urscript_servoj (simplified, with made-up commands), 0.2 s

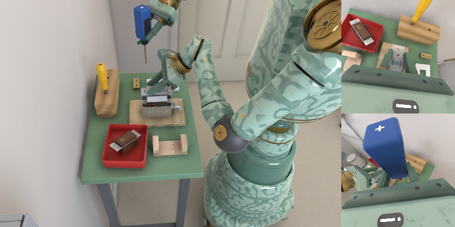R joints 99 47 -122 114 16 -16 -97, 507 -85 244, 52 68 -51, 79 -62 -3, 42. L joints 34 14 -65 108 30 -119 -65, 460 53 130, 69 13 -71, 20 -98 2, 32. Torso joints 400. Base. Camera 323 740 769, 7 -67 -74, -99 -12 2
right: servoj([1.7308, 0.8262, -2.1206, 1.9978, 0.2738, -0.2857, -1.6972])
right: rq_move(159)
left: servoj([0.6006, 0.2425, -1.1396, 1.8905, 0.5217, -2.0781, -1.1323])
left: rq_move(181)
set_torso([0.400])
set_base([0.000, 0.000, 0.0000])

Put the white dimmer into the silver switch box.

right: servoj([1.7306, 0.8281, -2.1193, 2.0000, 0.2730, -0.2866, -1.6970])
right: rq_move(183)
left: servoj([0.6026, 0.2563, -1.1623, 1.8750, 0.4975, -2.0376, -1.1301])
left: rq_move(200)
set_base([0.000, 0.000, -0.0001])
